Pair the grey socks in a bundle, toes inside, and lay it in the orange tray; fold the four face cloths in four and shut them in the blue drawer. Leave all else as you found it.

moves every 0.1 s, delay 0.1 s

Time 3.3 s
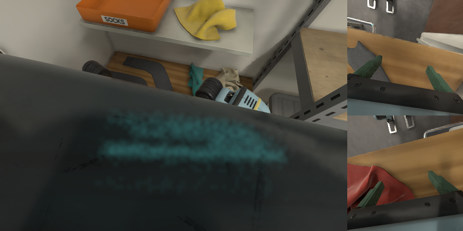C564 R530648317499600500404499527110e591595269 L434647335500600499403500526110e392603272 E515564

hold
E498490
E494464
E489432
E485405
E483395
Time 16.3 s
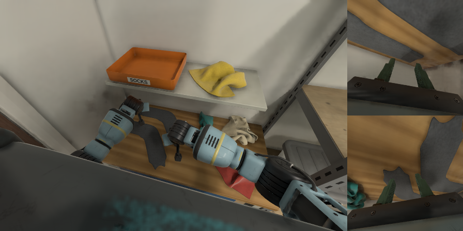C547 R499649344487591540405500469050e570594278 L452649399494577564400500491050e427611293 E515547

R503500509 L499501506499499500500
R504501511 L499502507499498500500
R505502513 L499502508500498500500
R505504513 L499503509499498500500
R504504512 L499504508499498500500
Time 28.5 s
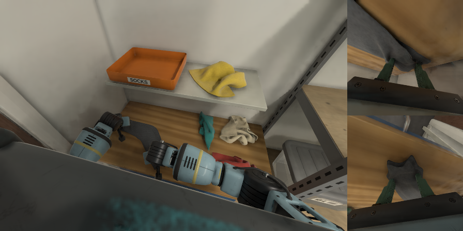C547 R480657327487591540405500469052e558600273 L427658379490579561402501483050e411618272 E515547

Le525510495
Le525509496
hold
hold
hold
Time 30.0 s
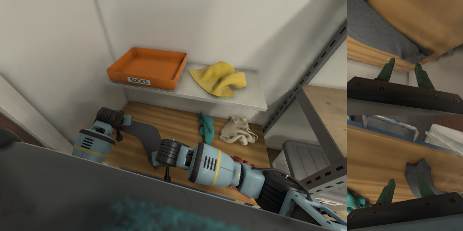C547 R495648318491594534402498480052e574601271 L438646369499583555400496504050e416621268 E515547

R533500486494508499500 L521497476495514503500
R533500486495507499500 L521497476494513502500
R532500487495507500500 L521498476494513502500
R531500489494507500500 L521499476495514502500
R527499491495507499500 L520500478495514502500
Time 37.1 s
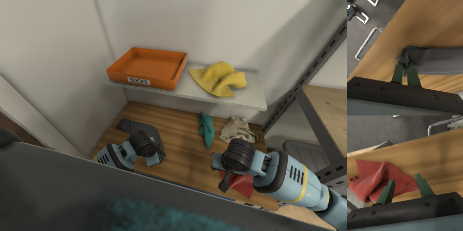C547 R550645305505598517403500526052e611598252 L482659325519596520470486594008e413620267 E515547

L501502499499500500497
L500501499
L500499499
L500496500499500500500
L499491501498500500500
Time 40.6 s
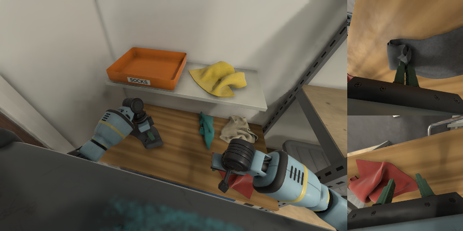C547 R550645305505598517403500526052e611598252 L473656351531593483470527592017e423610292 E515547

L497500510504500501500
L497499511505500502500
L496498512506500502500
L496497511507500502500
L497496509506500502500
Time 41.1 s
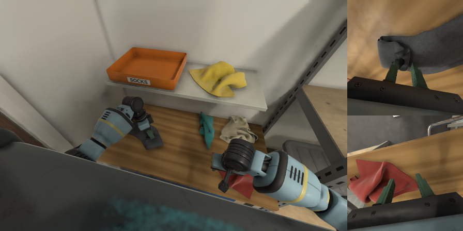C547 R550645305505598517403500526052e611598252 L471655357528596492469517594030e422609293 E515547

L499497506505500501500
L499498504503500501500
L499499502
hold
hold
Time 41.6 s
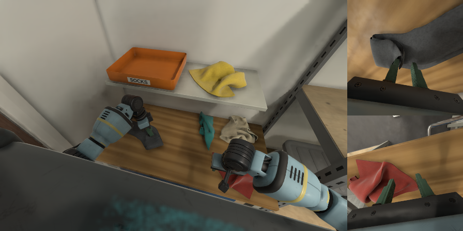C547 R550645305505598517403500526052e611598252 L470654360526596497469511595030e421609293 E515547

hold
Le504503497
Le510506495
Le513508494
hold
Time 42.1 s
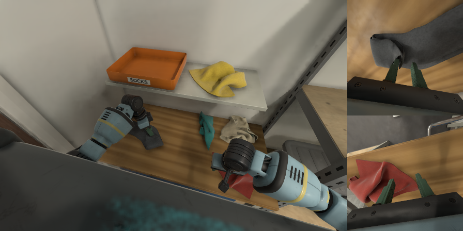C547 R550645305505598517403500526052e611598252 L470654360527596497469511595030e425611292 E515547

hold
hold
hold
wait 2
L500502502502500500500
L499503504503500501500
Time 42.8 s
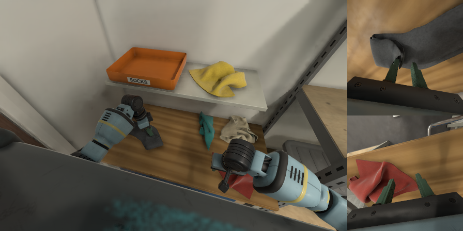C547 R550645305505598517403500526052e611598252 L470654360526596498469511595030e425612291 E515547

L498505506504500502500
L497505508506500502500
L497503510508500502500e499503494
L497500511510500501500
L497499510510500501500
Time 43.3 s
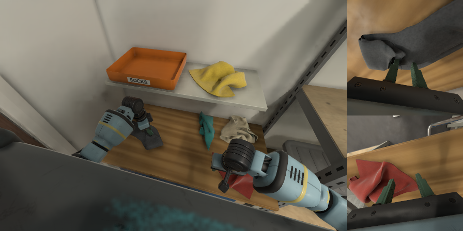C547 R550645305505598517403500526052e611598252 L469656364523597509469499595030e424613289 E515547

L497499507508500501500
L498497505506500500500
L498497504505500500500
hold
hold
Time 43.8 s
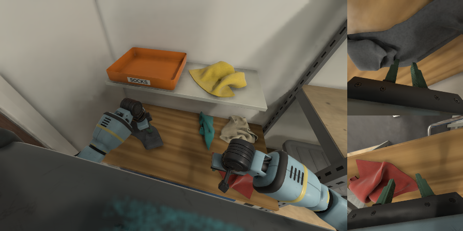C547 R550645305505598517403500526052e611598252 L467655367522595521469486594030e422614287 E515547

hold
hold
L501496499502500500530
L501490498505500500500
L501486495509500501500
L503484491510500501500
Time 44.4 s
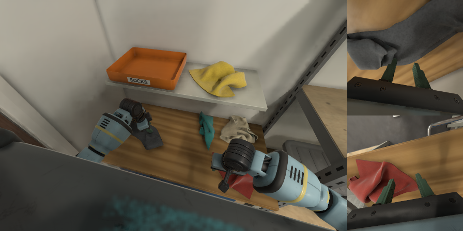C547 R550645305505598517403500526052e611598252 L468652367522594526469481593054e420615284 E515547

L505488485505500502500
L506493480499500502500
L508497476496500502500
L509498473495499502500
L509499472493499502500
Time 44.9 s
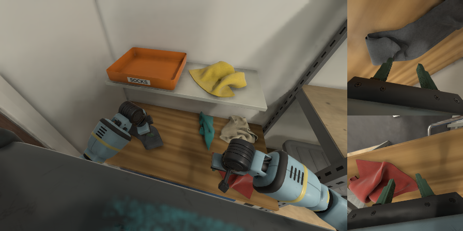C547 R550645305505598517403500526052e611598252 L471647356519594530470477593060e419617279 E515547

L509502473492499501500
L508504477493500501500
L506504481494500500500
L505503486495500500500
L503503490497500500500
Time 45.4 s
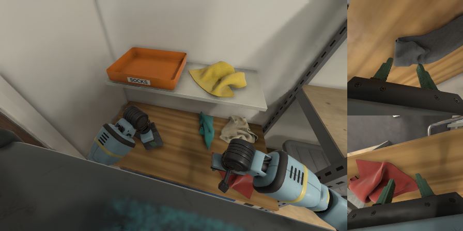C547 R550645305505598517403500526052e611598252 L475648344517597518469488594060e421619276 E515547

L502502495
L500501499499500500500
hold
hold
L501502500501499500496
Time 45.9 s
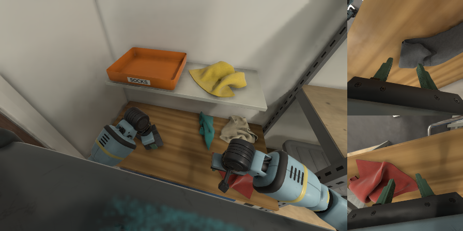C547 R550645305505598517403500526052e611598252 L476649342517597516469490595060e421619276 E515547

L501504501502499501500
L502506503503499501500
L502507504503498501496e504503495
L501509503504497501500
L501509503505497501496
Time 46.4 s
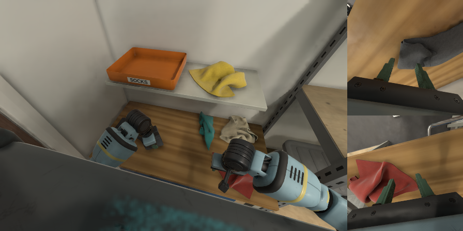C547 R550645305505598517403500526052e611598252 L477652343515597521467485593052e422621274 E515547

L500510501503498501500
L500511501
L500510501
L500508500
L500506500
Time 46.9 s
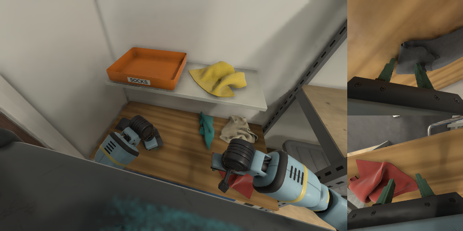C547 R550645305505598517403500526052e611598252 L477657344513596525465481592048e422621272 E515547

L500504500
hold
hold
hold
L500501500501500501497
L500501501
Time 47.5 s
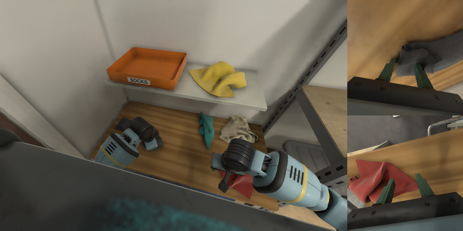C547 R550645305505598517403500526052e611598252 L477659344513596525465481592047e422621272 E515547

L499501502501500501500
L499501502502500500497
hold
L499501502501500501497
L499501502502500501500
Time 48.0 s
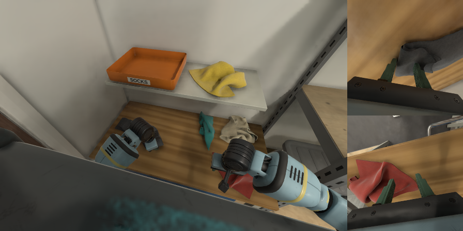C547 R550645305505598517403500526052e611598252 L477659344512596527465479591039e422621272 E515547

L499500503502500501497
hold
L500500502502500500497
L500500501502500500500
L500500501502500501497
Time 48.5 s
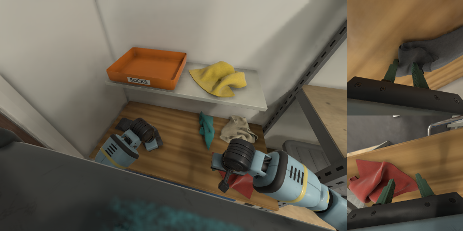C547 R550645305505598517403500526052e611598252 L476659345511595530465475591034e422621271 E515547

hold
L500500501501500500497
L499500502501500500500
L499500502502500501497
hold
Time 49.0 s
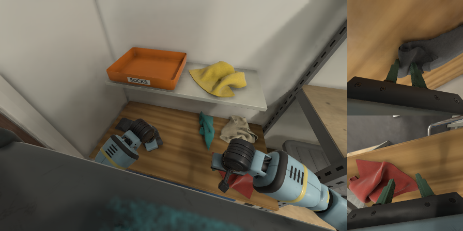C547 R550645305505598517403500526052e611598252 L476658346510594533466472590025e421621271 E515547

L500500501501500500497
L499500501501500500500
L499500501501500501497
L500500501501500501500
L500500502502500500497
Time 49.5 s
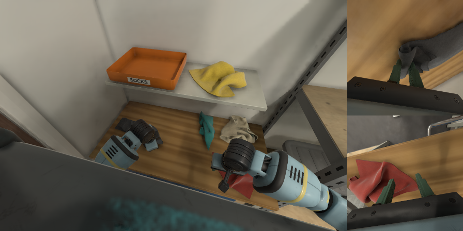C547 R550645305505598517403500526052e611598252 L476658346509593535466470589019e421621271 E515547

hold
L500500500500500500497
L500500500
L500501500500500500497
hold
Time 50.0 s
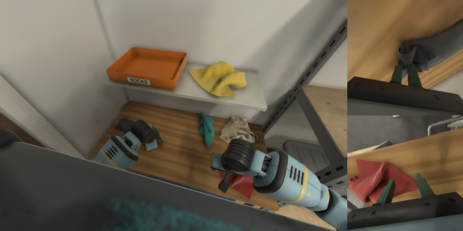C547 R550645305505598517403500526052e611598252 L476658347509593536466469589011e421621271 E515547

L500500500500500500497
L500500500
L500501500500500500497
hold
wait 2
L500498500499499499500
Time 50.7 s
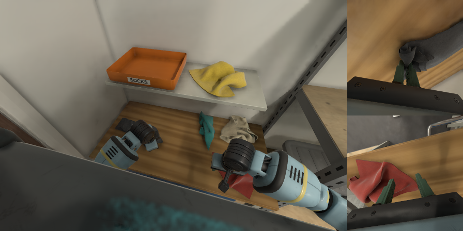C547 R550645305505598517403500526052e611598252 L476658347509593536466469589008e421621271 E515547

L500495500498499499500
L499491501497499498500
L498488502497499497500
L497486504497498496500
L496485505497496495500
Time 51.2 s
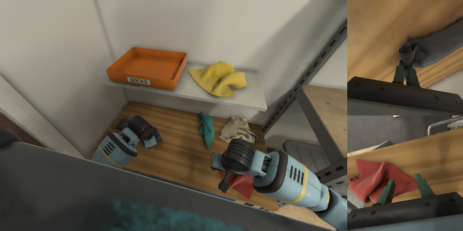C547 R550645305505598517403500526052e611598252 L475653348512594532462475589007e421621273 E515547

L495485507498494495500
L494486509498492496500
L494487510498492496500
L493490511498492495500
L492493511499490495500
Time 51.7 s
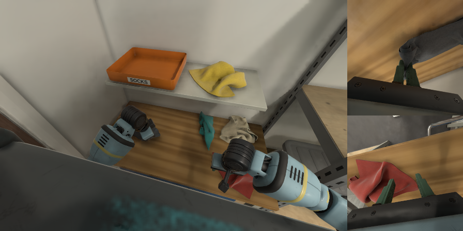C547 R550645305505598517403500526052e611598252 L471645353517594530448482584007e422620276 E515547

L492496510499489495500
L492497511499489495500
L491498512499488495500
L491499512498488496500
L491499511498488496500
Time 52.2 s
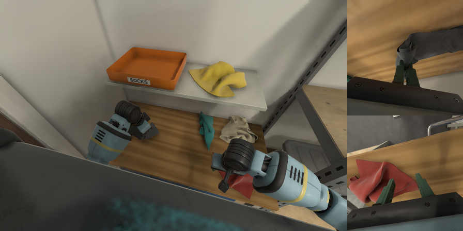C547 R550645305505598517403500526052e611598252 L467644359518593532430489571007e424620277 E515547

L490499510499488495500
L489500510498488496500
L489502510497488496500
L489504509497488496500
L488507508496488497500
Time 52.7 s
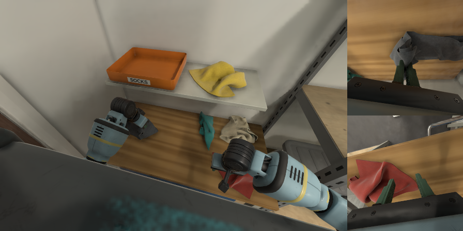C547 R550645305505598517403500526052e611598252 L461645364519593532415499553007e426619279 E515547

L488508508496488497500
L488508507496489496500
L488509507495490496500
L489510506495491497500
L491511504495492498500
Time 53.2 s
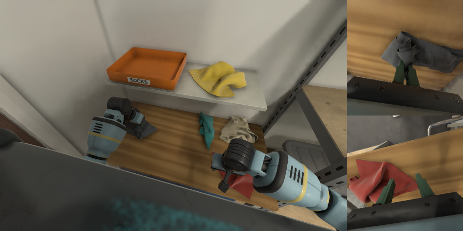C547 R550645305505598517403500526052e611598252 L454650368519594527407508535007e428618281 E515547

L492511503495494498500
L493510503495495498500
L495508502497496498500
L497506501498497499500
hold
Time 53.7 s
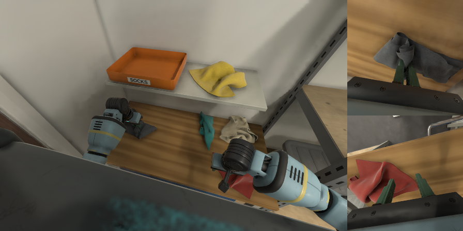C547 R550645305505598517403500526052e611598252 L451655369520596522404514526007e429617283 E515547

hold
hold
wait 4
L497501501500499501525
L495501501
L493501502501498503500e501501498
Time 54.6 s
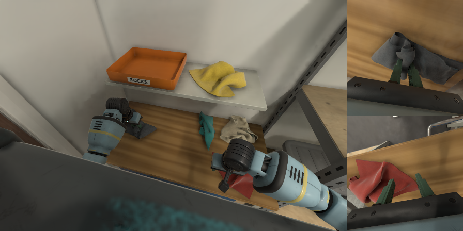C547 R550645305505598517403500526052e611598252 L450655369518596522404513525031e428617283 E515547

L490501503503497505500e501502497
L488501504504496505500
L487501504504496506500
L486501504505496507500
L486500504506496507500
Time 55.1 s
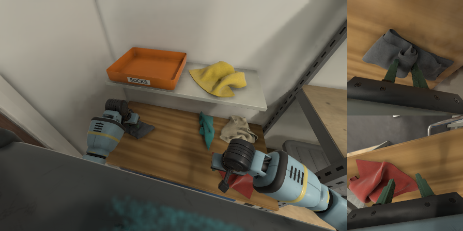C547 R550645305505598517403500526052e611598252 L443655371506595530402501519032e427618281 E515547

L487499504506496506500
L488498504506495504500
L490495504507494502500
L491493503508494501500
L493491502506494501500
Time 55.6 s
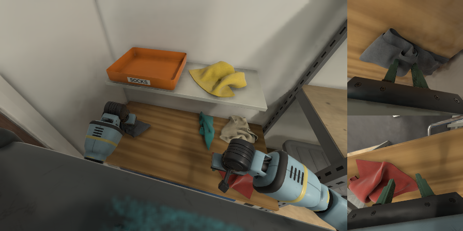C547 R550645305505598517403500526052e611598252 L437653373496591542401492508032e426620277 E515547

L494490502505495500500
L496492501504497500500
L497496500503498500500
hold
hold
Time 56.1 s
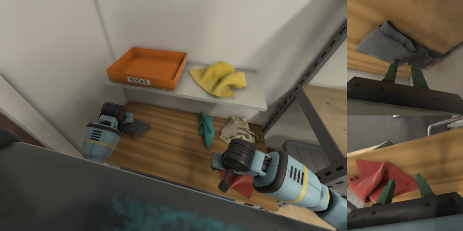C547 R550645305505598517403500526052e611598252 L435650374494588547400492502032e425621275 E515547

hold
L503500499499501500500
L505501498498502500500
L507503498497504499500
L509505497496505498500
L509506496495506498500
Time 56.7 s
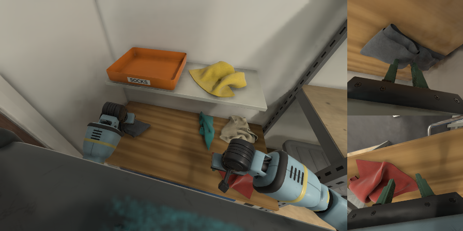C547 R550645305505598517403500526052e611598252 L438651373497590544400494508032e426620276 E515547

L509506496495506498500
L508507497495506498500
L506509497495506498500
L504509498496505498500
L503508498497504498500
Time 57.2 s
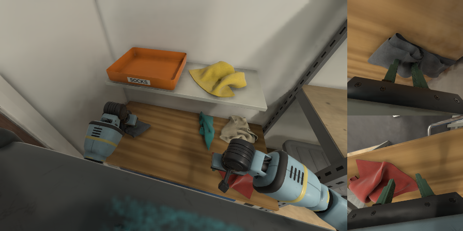C547 R550645305505598517403500526052e611598252 L442655371505594535402499519032e426619278 E515547

L502506498499503499500
L501505499499502499500
hold
hold
hold
hold
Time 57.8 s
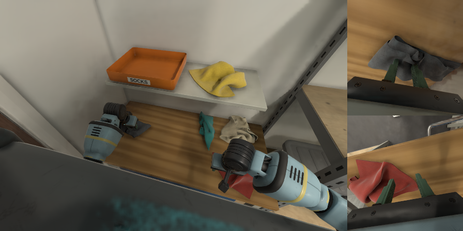C547 R550645305505598517403500526052e611598252 L442657371508594534402500522032e425619278 E515547

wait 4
L503502498
L505502496
L509502494
L512502492
L514502490
L515502489
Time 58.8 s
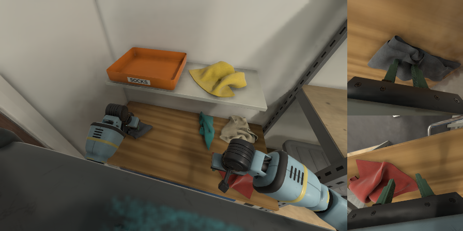C547 R550645305505598517403500526052e611598252 L446657368508594534402500522032e427621276 E515547

L515502488
L514502488
L514502488
L514502488
L513502487
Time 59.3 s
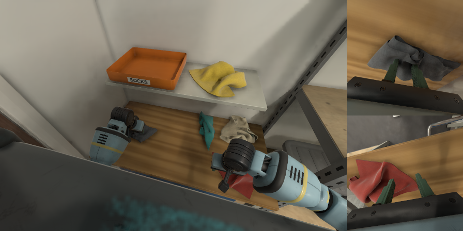C547 R550645305505598517403500526052e611598252 L454657362508594534403500522032e430623271 E515547

L512502487
L512502487
L513502486
L513502486
L511502486
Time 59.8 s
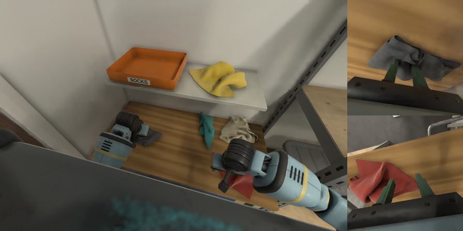C547 R550645305505598517403500526052e611598252 L460657355508594534403500522032e432625266 E515547

L511502485
L511501484
L509502486
L507502488
L506502491
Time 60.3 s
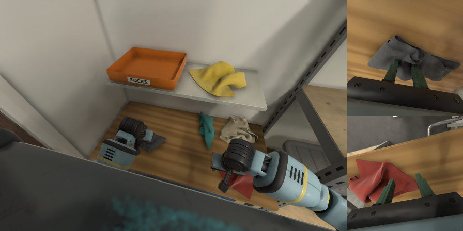C547 R550645305505598517403500526052e611598252 L465657348508594534403500522032e434626261 E515547

L504502494
L502502497
hold
hold
L500497499500500500514
